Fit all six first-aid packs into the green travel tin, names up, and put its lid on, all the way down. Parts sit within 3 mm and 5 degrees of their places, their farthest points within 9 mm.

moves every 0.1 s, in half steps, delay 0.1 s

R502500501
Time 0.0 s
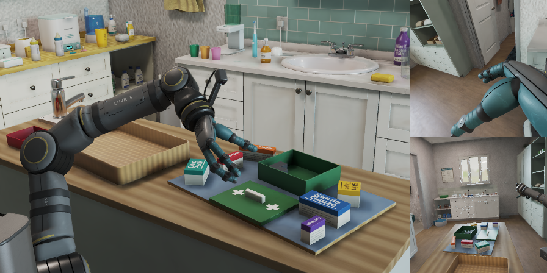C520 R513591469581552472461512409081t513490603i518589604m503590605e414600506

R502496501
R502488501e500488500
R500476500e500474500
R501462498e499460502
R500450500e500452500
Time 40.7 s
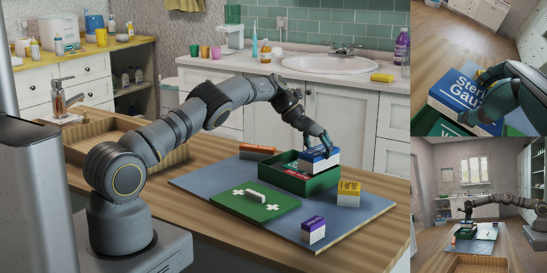C520 R572635589525595520564499423052t513506605i517571606m503571606e499585535

R505512507498500503500
R508510506
R509508507
R508508506501500498500
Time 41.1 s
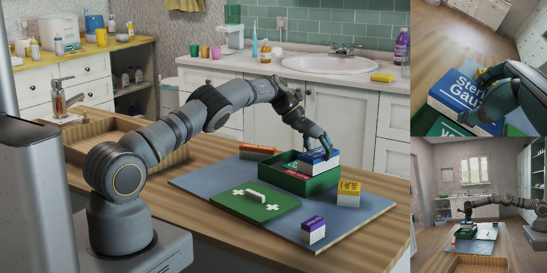C520 R572637589524595519564500423052t513506605i517571606m503571606e499587536

R505512507
R503514505
R503516502501500498500
R503520502
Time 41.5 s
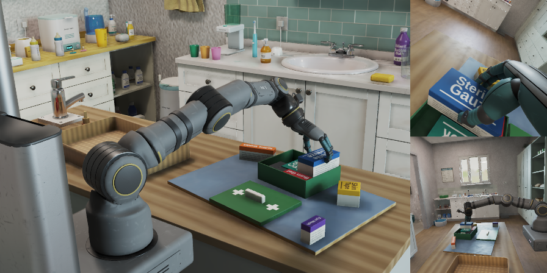C520 R573639589524595520564500423052t513506605i517571606m503571606e499588536

R503524502
R505524504
R505524504
R505518504
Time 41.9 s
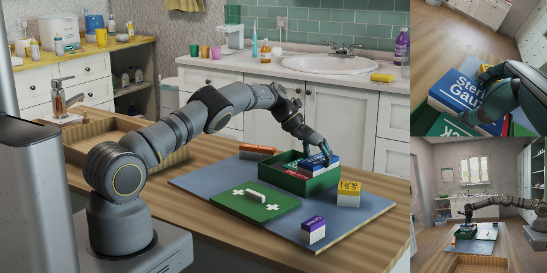C520 R572642589525595520564500423052t513506605i518571606m503571606e499588536

R505514504
hold
R506506505
hold
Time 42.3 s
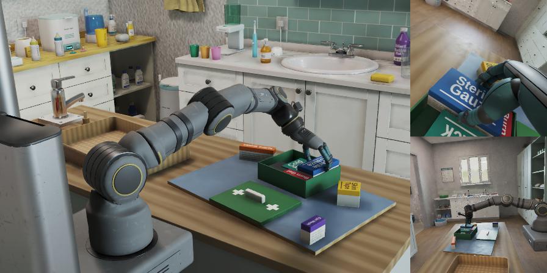C520 R572644589525595520564499423052t513506605i518571606m503571606e499588536

R503504505
hold
hold
Rt501503500i500498500m500498500
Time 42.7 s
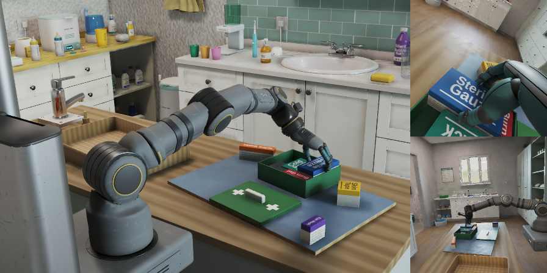C520 R572645589525595520564499423052t513506605i518571606m503571606e499589536

R505500507t500501500i500499500m500499500
Rt500499500i500501500m500501500
R505496504t500499500i500502500m500502500
R507488498t500498500i500503500m500503500
R512476491t500497500i500503500m500503500e508470471
